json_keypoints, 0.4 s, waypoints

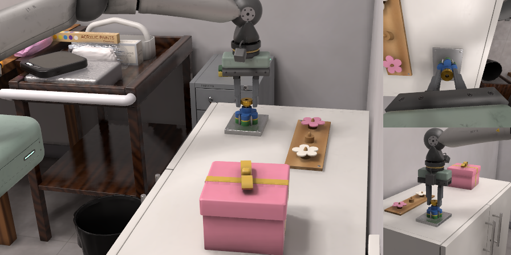R 511 501 66, 0 0 -100, -99 -14 0, 29. Camera 778 -790 578, -28 87 -40, 96 28 -5
{"arm": {"points": [511.1, 500.8, 186.1, 535.2, 504.6, 66.1, 486.6, 497.8, 66.1]}}

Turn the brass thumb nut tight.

{"arm": {"points": [510.6, 500.8, 186.2, 518.0, 494.3, 66.2, 503.5, 508.0, 66.2]}}
